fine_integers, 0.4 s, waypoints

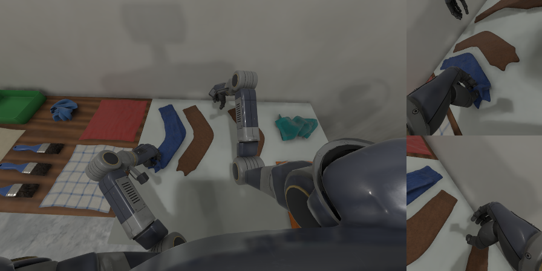R 584 -247 902, 2 0 -100, 99 13 2, 36, tips 15 21 124, 21 72 125, 4 72 125, -13 73 122, -27 75 109. L 403 102 828, 1 -1 -100, -69 72 -2, 0, tips 17 -45 121, 20 -61 126, 4 -58 125, -13 -53 122, -28 -56 109. Base. Head -17 57. Camera 100 -21 1432, 52 -16 -84, -29 -96 0
58362,-24732,90199,20607,23563,229,3568,1474,2138,12433,2129,7188,12487,396,7224,12487,-1262,7328,12194,-2743,7472,10934,40325,10232,82767,-11664,29086,-236,0,1658,-4537,12102,2026,-6102,12586,388,-5848,12496,-1272,-5344,12187,-2809,-5563,10942,0,0,0,-2979,9938

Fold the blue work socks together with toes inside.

58372,-24688,90174,20653,23613,190,3595,1473,2107,12437,2126,7208,12490,393,7284,12443,-1265,7393,12190,-2728,7447,10931,39922,10644,82257,-11663,29092,-217,0,1939,-6765,10930,1977,-4065,11770,410,-5073,12161,-1271,-5398,12183,-2801,-5559,10943,53,20,0,-2875,9951
